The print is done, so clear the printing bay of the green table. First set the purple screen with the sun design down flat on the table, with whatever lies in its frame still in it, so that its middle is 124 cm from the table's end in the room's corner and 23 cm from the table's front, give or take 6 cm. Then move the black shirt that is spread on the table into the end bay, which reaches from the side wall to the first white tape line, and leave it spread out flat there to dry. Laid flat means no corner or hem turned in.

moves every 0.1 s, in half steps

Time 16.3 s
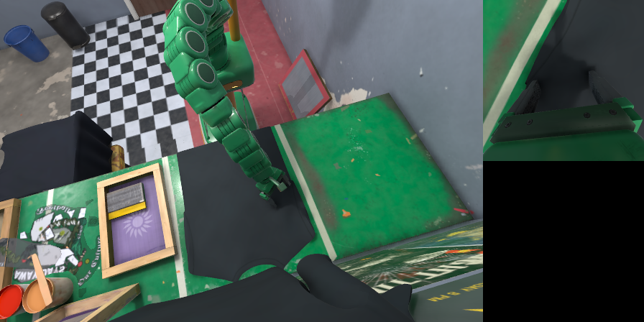C567 R522726306542586472443501418094e460622361

R539506511
R554506515496500497500
R570506520497500495500
R580506523497500495500
R586506524495500495500e570502507
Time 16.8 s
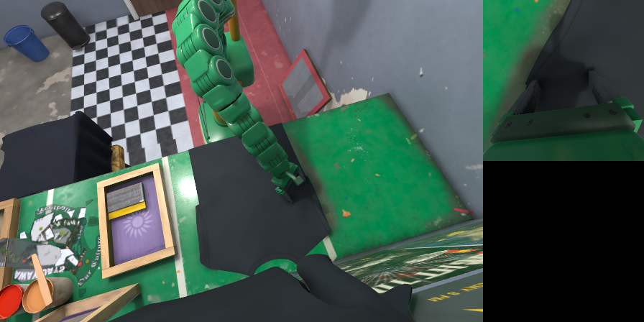C567 R538726310545584470443501418094e471621362

R588506524495500495500e571506512
R590506524495502495500
R590506524495500495500
R588506524495500495500
R590506522495500493500
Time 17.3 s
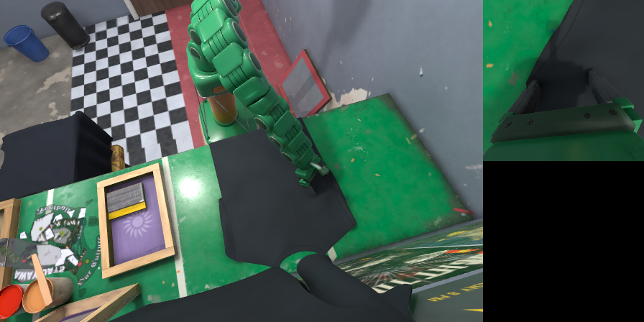C567 R562726317549581467443500418094e491621366

R590506522495500495500
R590506522495500495500
R588506524495500495500
R588506522495502495500
R588506522495500495500
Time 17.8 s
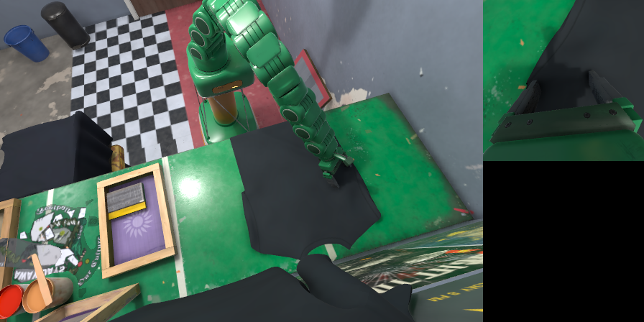C567 R586725324552577464443501418094e512622372

R590508522493500495500
R592508523493500495500
R588508524495500495500
R590508522497500495500
R590508520495500495500
